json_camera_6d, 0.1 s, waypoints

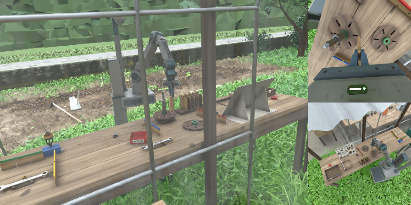R 130 -53 1653, 8 95 30, 93 3 -36, 7. Base. Camera 1464, -9 -95 -29
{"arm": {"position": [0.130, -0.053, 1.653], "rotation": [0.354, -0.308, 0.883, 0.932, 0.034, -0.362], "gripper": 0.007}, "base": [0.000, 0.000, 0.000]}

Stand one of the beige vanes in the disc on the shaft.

{"arm": {"position": [0.065, -0.050, 1.643], "rotation": [0.725, -0.258, 0.638, 0.683, 0.160, -0.712], "gripper": 0.000}, "base": [0.000, 0.000, 0.001]}
